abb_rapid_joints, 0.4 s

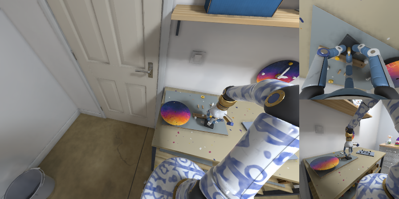R joints 31 29 20 107 -13 47 -94, 487 -113 51, -1 1 -100, 0 100 1, 20, tips 0 -18 147, 16 9 147, -16 9 147. Torso joints 522. Base. Camera 17 171 685, 65 17 -74, 25 -97 0
MoveAbsJ [31.0,29.2,20.1,106.8,-12.9,47.0,-94.2], vmax, fine, tool0;
g_MoveTo 19.7;
Set_thumb [0.0,-17.6,146.6];
Set_index [15.6,8.8,146.9];
Set_middle [-15.6,8.8,146.9];
Set_torso [522.3];
Set_base [0.0,0.0,0.0];

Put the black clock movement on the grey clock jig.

MoveAbsJ [30.9,29.5,20.0,106.9,-13.1,46.5,-94.1], vmax, fine, tool0;
g_MoveTo 3.5;
Set_thumb [0.0,-9.4,146.7];
Set_index [8.0,4.4,146.8];
Set_middle [-8.1,4.5,146.8];
Set_base [-0.1,0.1,0.0];
